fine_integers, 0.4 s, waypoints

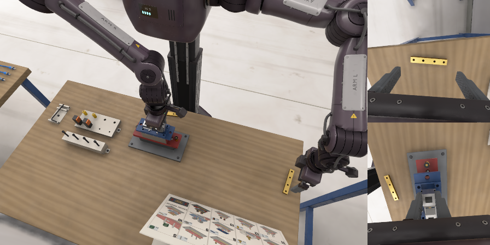R 378 73 163, 0 -1 -100, 100 0 0, 23. L 388 591 96, 0 0 -100, 98 -18 0, 108. Base. Camera 709 287 857, -46 -18 -87, -31 95 -3
37842,7296,16311,22239,22180,-110,2275,38786,59085,9633,-24142,-20086,-62,10787,0,0,0

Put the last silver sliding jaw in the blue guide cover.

37877,7322,15885,22297,22158,-85,73,38822,59021,9668,-24140,-20086,-64,10787,10,-6,1
